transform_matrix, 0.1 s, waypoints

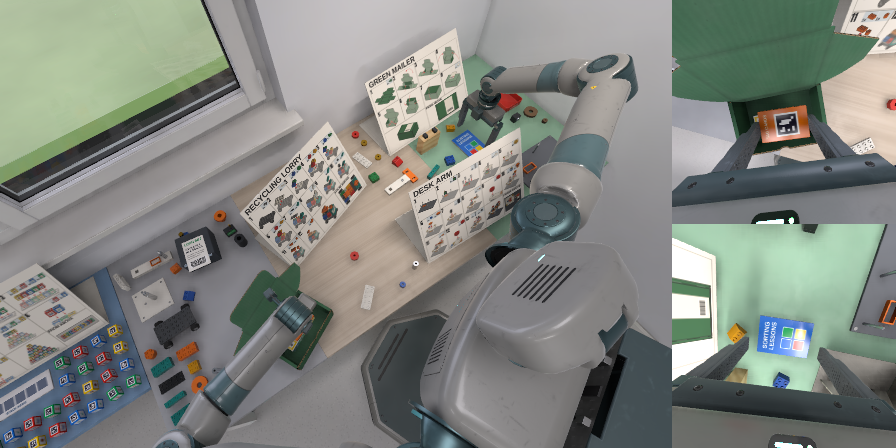R 319 -786 71, 0 0 -100, -93 38 0, 128. L 470 132 124, 17 -1 -99, -1 -100 1, 87. Base. Camera 207 168 1197, 29 -31 -91, -84 -54 -8
right matrix: -0.379 -0.925 -0.001 0.319 -0.925 0.379 -0.003 -0.786 0.003 0.000 -1.000 0.071; gripper: 0.128
left matrix: 0.985 -0.006 0.171 0.470 -0.005 -1.000 -0.007 0.132 0.171 0.006 -0.985 0.124; gripper: 0.087
base: 0.000 0.000 0.000

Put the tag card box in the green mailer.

right matrix: -0.374 -0.928 -0.002 0.319 -0.928 0.374 -0.004 -0.786 0.004 0.001 -1.000 0.071
left matrix: 0.984 0.044 0.174 0.472 0.043 -0.999 0.008 0.142 0.175 -0.001 -0.985 0.121; gripper: 0.077
base: 0.000 -0.001 0.000
